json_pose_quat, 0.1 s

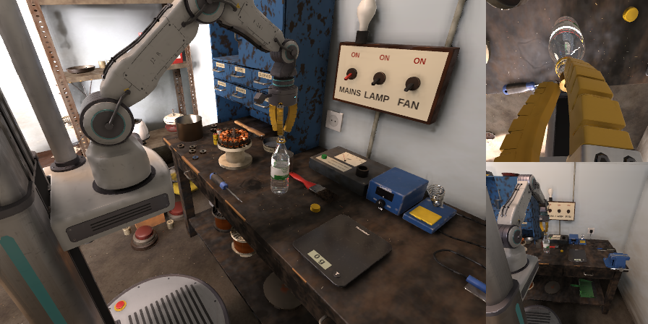R 547 -44 233, 0 0 -100, 19 -98 0, 16. Camera 16 -655 566, 46 74 -48, 84 -54 -4
{"arm": {"position": [0.547, -0.044, 0.233], "rotation": [0.000, 0.995, 0.096, 0.000], "gripper": 0.016}}

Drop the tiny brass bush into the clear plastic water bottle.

{"arm": {"position": [0.548, -0.044, 0.230], "rotation": [0.000, 0.995, 0.096, 0.001], "gripper": 0.011}}
